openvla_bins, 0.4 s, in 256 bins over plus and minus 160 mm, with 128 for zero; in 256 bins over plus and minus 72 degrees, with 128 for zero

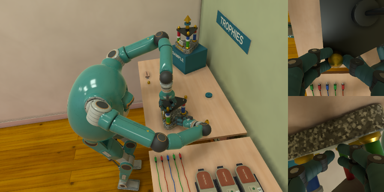R 227 147 1299, -45 -16 88, -89 17 -43, 4, tips 0 -11 146, 12 10 147, -12 10 147. L 145 74 1218, 11 74 66, 99 -9 -7, 14, tips 0 18 145, 12 -13 146, -12 -14 147. Base. Camera 1056, -11 -74 -66

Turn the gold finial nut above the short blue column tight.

128 128 128 128 128 128 6 128 128 128 128 128 128 128 128 128 128 129 127 138 190 184 0 128 126 127 128 130 127 128 129 128 128 128 128
